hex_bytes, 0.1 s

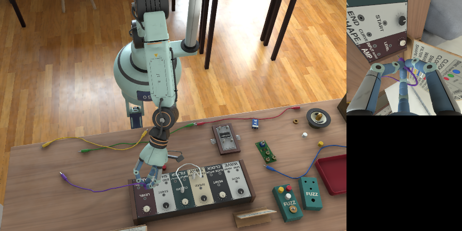R -82 1033 476, -26 79 -55, -34 -61 -72, 6, tips 0 -9 144, 11 4 145, -12 4 145. Base. Camera 1199, 1 80 60, 100 -1 0

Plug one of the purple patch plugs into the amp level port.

8037BC84F7B08257C9FFF8008008007FC80F802800800800800800800
